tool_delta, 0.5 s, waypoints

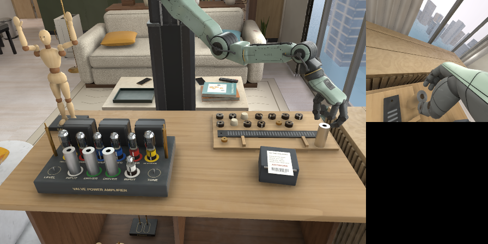R 507 573 896, 0 100 0, 65 0 -76, 45, tips 20 24 148, 30 88 150, 8 88 150, -13 48 80. Base. Camera 703, -2 53 85, 100 4 0

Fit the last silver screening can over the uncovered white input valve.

R499501531500500500495t500503500i500496500m500496500r500500499 B500500500
